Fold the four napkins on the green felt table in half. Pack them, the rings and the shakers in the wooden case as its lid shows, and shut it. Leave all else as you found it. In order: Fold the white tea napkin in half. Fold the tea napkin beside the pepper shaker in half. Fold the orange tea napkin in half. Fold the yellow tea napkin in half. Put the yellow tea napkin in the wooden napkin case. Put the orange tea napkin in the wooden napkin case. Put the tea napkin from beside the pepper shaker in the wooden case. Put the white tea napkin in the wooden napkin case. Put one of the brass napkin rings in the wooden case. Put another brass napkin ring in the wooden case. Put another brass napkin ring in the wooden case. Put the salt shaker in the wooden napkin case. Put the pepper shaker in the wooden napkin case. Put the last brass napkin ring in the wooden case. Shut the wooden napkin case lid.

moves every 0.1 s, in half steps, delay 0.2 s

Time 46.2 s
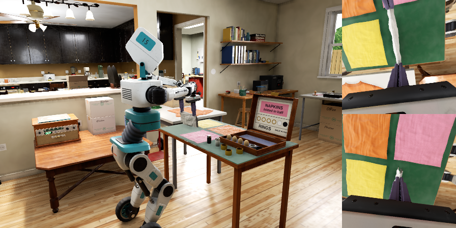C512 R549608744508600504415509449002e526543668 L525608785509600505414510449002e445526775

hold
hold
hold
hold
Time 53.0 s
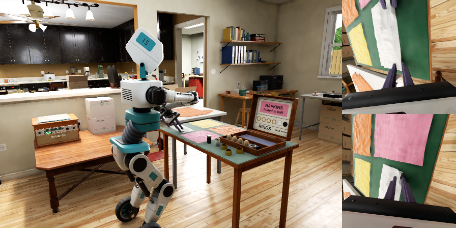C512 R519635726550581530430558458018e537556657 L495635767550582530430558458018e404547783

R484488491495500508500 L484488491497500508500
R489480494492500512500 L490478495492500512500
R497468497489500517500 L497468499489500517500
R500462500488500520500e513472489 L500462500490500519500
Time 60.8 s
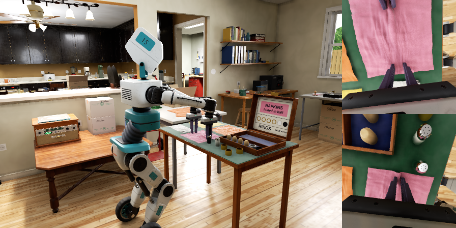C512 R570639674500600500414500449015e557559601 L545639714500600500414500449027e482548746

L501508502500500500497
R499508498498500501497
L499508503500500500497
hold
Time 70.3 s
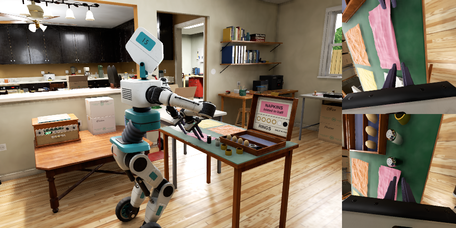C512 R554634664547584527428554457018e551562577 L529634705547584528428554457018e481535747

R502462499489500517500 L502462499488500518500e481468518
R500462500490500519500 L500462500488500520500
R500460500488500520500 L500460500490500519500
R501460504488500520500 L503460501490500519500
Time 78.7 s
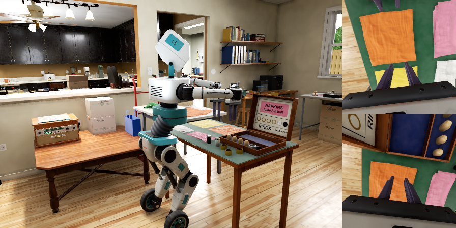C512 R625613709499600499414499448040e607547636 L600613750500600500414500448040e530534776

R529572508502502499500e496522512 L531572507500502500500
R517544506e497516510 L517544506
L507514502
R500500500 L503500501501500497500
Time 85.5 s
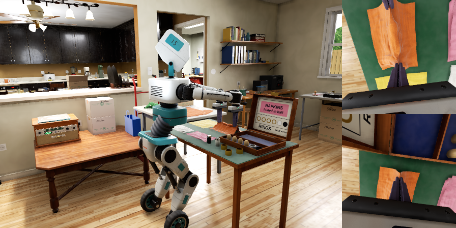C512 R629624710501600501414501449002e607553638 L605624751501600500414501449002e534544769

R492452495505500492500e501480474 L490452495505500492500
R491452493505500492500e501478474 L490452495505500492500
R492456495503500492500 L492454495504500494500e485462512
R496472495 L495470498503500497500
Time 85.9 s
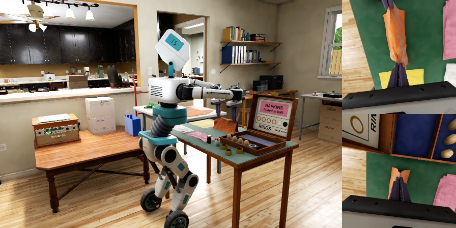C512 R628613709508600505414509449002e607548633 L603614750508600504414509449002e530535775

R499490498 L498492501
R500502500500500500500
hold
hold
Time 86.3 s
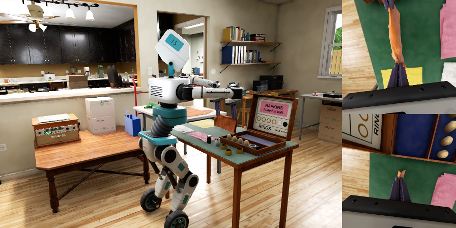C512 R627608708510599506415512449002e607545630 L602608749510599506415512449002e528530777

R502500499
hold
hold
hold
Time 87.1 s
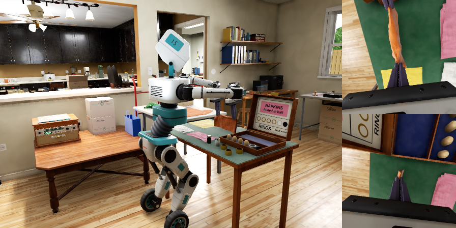C512 R627608708510599507415512449002e607545630 L602609749511599506415512449002e528530777

R488526492503500492500 L489526494504500494500
R482526486503500492500 L480524488506500493500
R472522483505500492500 L473520485507500491500
R469518480506500489500 L467518483506500489500
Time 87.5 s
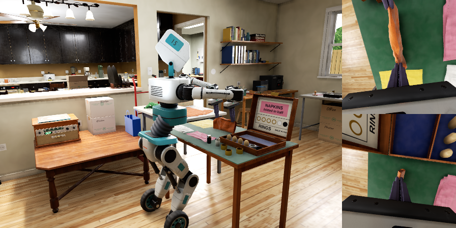C512 R624614707515598509415518450002e607547626 L600614747515598509415518450002e527531779

R469518482506500489500 L467518483506500489500
R472518483505500490500 L471518486505500492500
R475520484505500490500 L475518486505500492500
R477520485506500489500 L475520486506500489500
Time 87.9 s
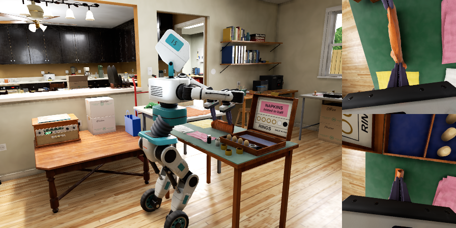C512 R617618703523596514417527451002e605550619 L593618743524596514417527451002e525529782

R477520485506500489500 L475520486506500489500
R477520485505500492500 L475518486507500491500
R477520485505500492500 L476518488507500491500
R478520487506500489500 L478520487506500489500
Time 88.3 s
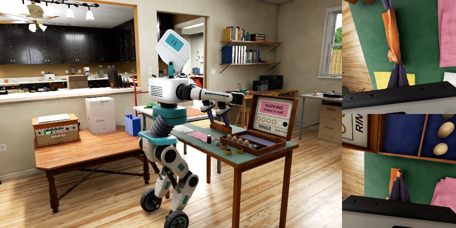C512 R612623700531593519420536452002e603552614 L588623740531593518420536452002e524528782

R480520486506500489500 L479522489506500489500
R480520486505500490500 L479522489507500491500
R480522486505500490500 L479522489507500491500
R480522488506500489500 L479522489506498489500
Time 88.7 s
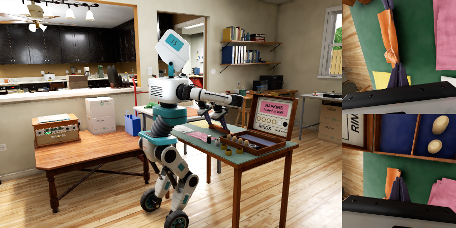C512 R607627697538589523423545454002e601556610 L583627737539589522423545455002e526529780

R480520488506500489500 L479520489506498489500
R480522486506500489500 L479522489507500491500
R480524486506502489500 L480522488507500491500e515516479
R480522486505502490500 L478524487506500489500e517520476
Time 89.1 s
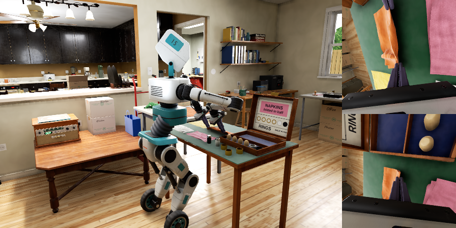C512 R603632694545585528427553457002e600560607 L578632735546585527427553457002e529532777

R480520488505500490500 L479522489507500491500e516522475
R486514492 L487514494504500494500
hold
hold
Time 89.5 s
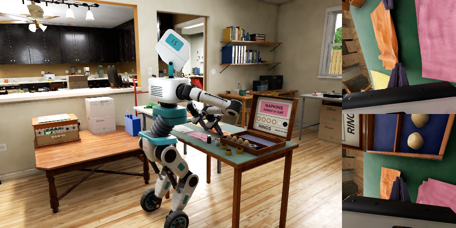C512 R598637691552580531431560459002e598565606 L574637732552580531431560460002e532537772

hold
R502498499500500500516 L500498500500500500516
hold
R499498498 L498498501
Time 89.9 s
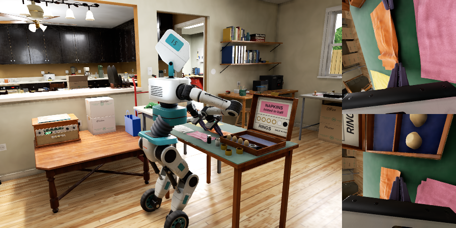C512 R598637691552580531431560459002e597566606 L574637732552580531431561460002e532538771

hold
R498498501 L500496500
R497496499 L499496498501500502500
R492494497497500503500 L494494496498500505500
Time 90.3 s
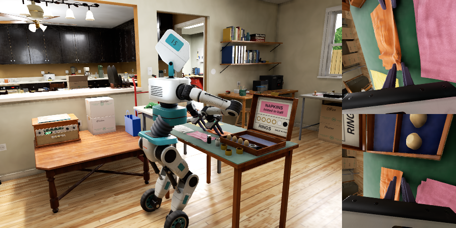C512 R598636691552580531431560459018e597565606 L574636732552580531432561460018e532538771

R488492492495500508500 L488492492495500508500
R486490492494500511500 L484490491494498511500
R484490491494500511500 L483490489494500511500
R484490491494500511500 L484490491494500511500
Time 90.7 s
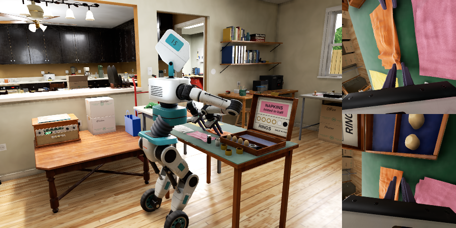C512 R596635690547583528428555457018e598564605 L571634731547583528428555457018e531535773

R486488492492500512500 L486488492492500512500
R492478495491500514500 L494478496491500516500
R500466500489500517500e512464504 L500468500490500519500
R504462500490500519500 L503462501490500519500
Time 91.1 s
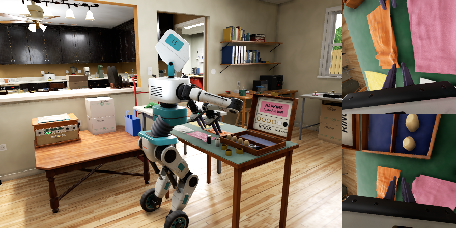C512 R593632688541588524424547455018e598562606 L568632729541588524424547455018e530533775

R503462503490500519500 L503462501489500517500
R503462503488500520500 L505460502489500517500
R504460505488500520500 L506460504488500520500
R513458516489500517500 L515458516489500517500
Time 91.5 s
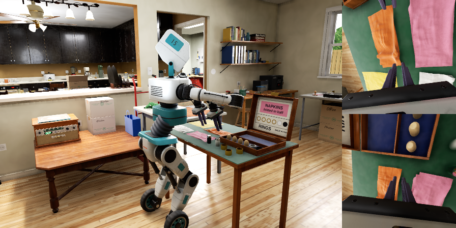C512 R594624689528595517419533452018e600554606 L569624729528595517419533452018e526528780

R522456530491500514500 L522456530491500514500
R527456537491500514500 L527456537492500514500
R529456536492500514500 L529456536492500514500
R528456534492500514500 L529456536492500514500
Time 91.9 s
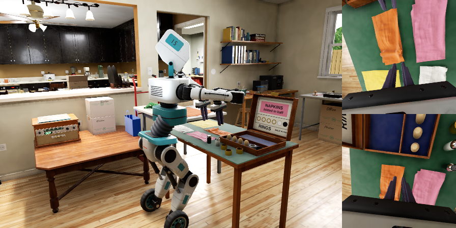C512 R597614693516598509416518450018e603549612 L573614734516598509415518450018e521525785

R526456535492500514500 L527456537492500514500
R527454537492500514500 L527456537492500514500
R526458535492500512500 L526458535492500514500
R517474521496500506500 L516474519
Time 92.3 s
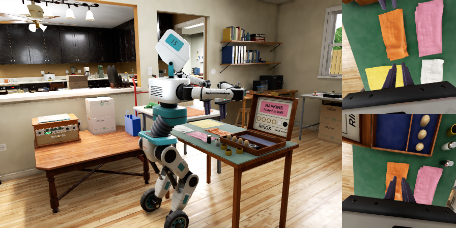C512 R603604701504600503414505449018e606546623 L579604742505600503414506449018e519524788

hold
hold
R500500500 L500500500
L501500502500500500500
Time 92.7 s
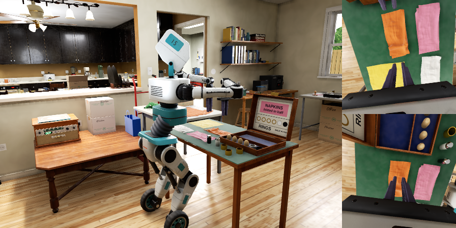C512 R606600705500600500414500449018e607543630 L582600745500600500414500449018e519524787

B500500503
B500500508
B500500511
B500500509
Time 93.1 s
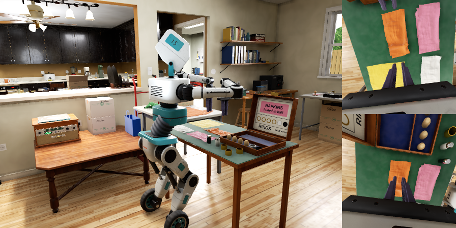C512 R606600706500600500415500448018e607543631 L581599746500600500414500449018e519524787

hold
hold
hold
hold
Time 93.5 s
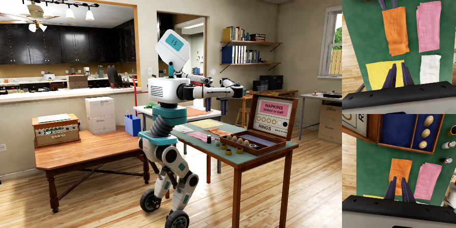C512 R605600708500600500416500446018e608543634 L580600748500600500415500447018e516524788

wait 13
R498502505500500500522 L498502505500500500522
R490512534 L490512536
R480522566500502500500 L481522567
R474528583 L477528584500502500500
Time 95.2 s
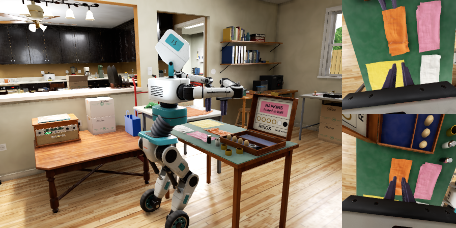C512 R605600709500600500415501447018e608543634 L580600749500600500415500447018e516524788

R474528583 L477528584
R475528580500502500500 L478528581500502500500
R475526580 L476528582
R474528583e478508575 L476528582
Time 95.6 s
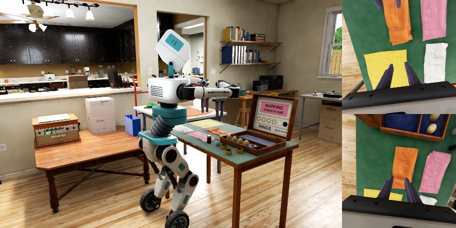C512 R600606727500600500415500447040e608546650 L575606767501600500415500448040e508527797

R474528581502502499500e473506575 L478526581500502500500
R475526580e468506577 L478528581
R479528579 L480530581
R491536570 L491538572
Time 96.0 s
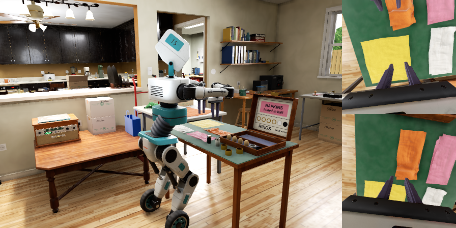C512 R594612744500600499414499449040e602548668 L569612785500600499414500449040e499531804

R502546561 L502546561
R510552554 L510550554
R513552555 L510550554
R511552556 L511552556
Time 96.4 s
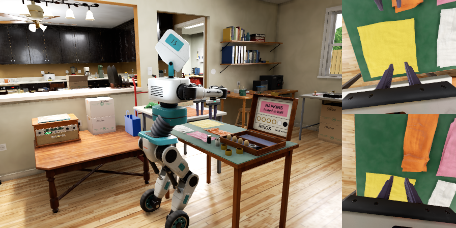C512 R592621759500600499414499449040e594551683 L568621800500600499414500449040e494537807

R510548552 L510548552
R506530532 L506528532
R504508511 L504508509
hold
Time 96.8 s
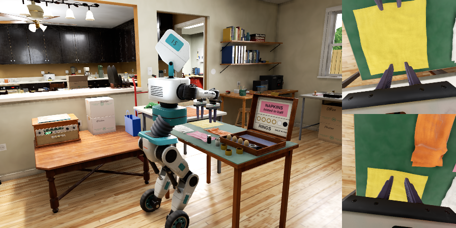C512 R594632770499600499414499449040e581556696 L570632812500600499414499449040e497544805

hold
R500524500 L498522501
R500544500 L500542500
R500536500 L500536500
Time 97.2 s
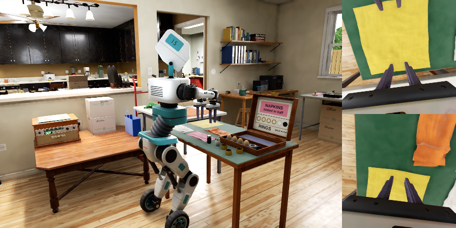C512 R594632771500600500414500449040e579556698 L570632812500600500414500449040e498545805

R501516502 L500516500
R500508500 L500508500
R500508500 L500508500
R500508500 L500508500
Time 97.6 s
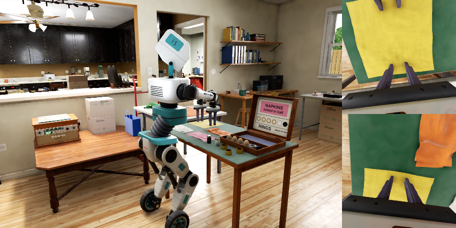C512 R594639771500600500414500449040e576559699 L570639812500600500414500449040e499548804

R500506500 L500506500
R500506500 L500506500
hold
hold
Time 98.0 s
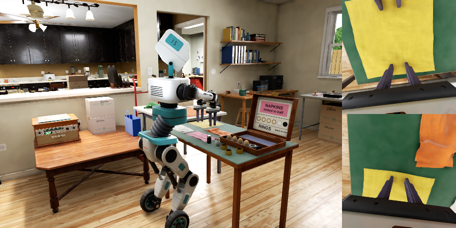C512 R594639771500600500414500449040e576560699 L570639812500600500414500449040e499549804

R500506500500500500497 L500506500500500500497
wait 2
R500506500500500500497 L500506500500500500496
hold
R501506502500502500497 L500506500500500500497
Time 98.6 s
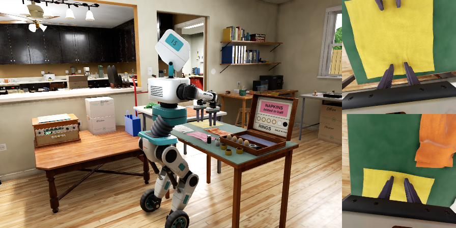C512 R594639771500600500414500449035e576560699 L570639812500600500414500449036e499549804

hold
R503506501500500500497 L500506500500500500497
hold
R500506500500500500497 L500506500500500500497
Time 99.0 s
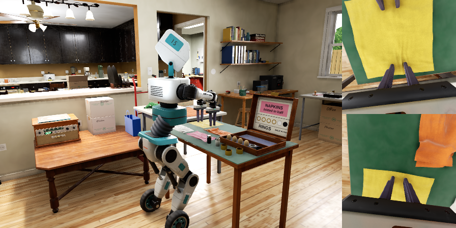C512 R594639771500600500414500449030e575560699 L570639812500600500414500449031e499549804

hold
R500506500500500500497 L501506502500500500497
hold
R502506499500500500497 L500506500500500500497
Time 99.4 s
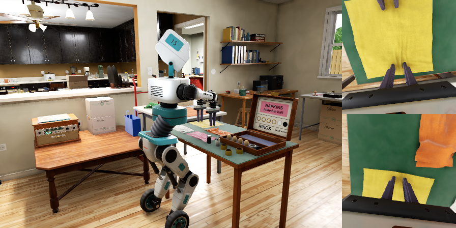C512 R594639771500600500414500449025e575560699 L570639812500600500414500449026e499549804

hold
R503506501500500500497 L500506500500500500497
hold
R502506499500502500497 L501506502500500500497
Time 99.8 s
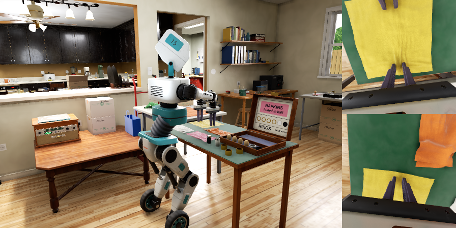C512 R594639771500600500414500449019e575560699 L570639812500600500414500449021e499549804

hold
R502506499500500500497 L500506500500500500497
hold
R502506499500500500497 L500506500500500500497
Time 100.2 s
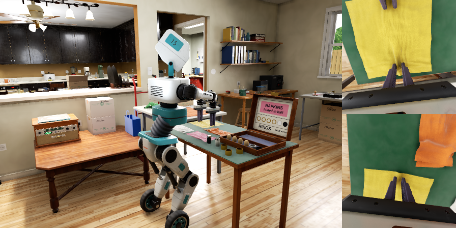C512 R594639771500600500414500449014e575560699 L570639812500600500414500449016e499549804

hold
R502506499500500500497 L501506502500500500497
hold
R502506499500500500497 L500506500500500500497
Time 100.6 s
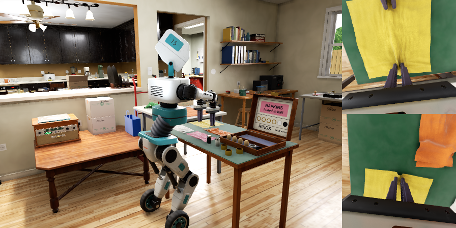C512 R594639771500600500414500449008e576560699 L570639812500600500414500449010e499549804

hold
L500506500500500500497
hold
hold
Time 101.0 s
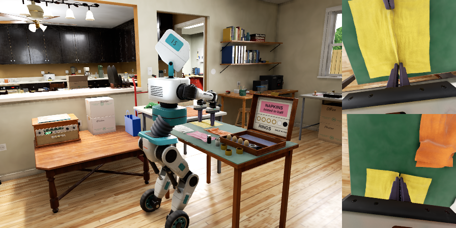C512 R594639771500600500414500449002e576560699 L570639812501600500414501449002e499549804

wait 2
R499486498500500500497 L497486499500500500504e497484503
R499466498 L496466500
R499452496 L496452500
R495452498498500501504e512470493 L495452498
R497454497 L495454498
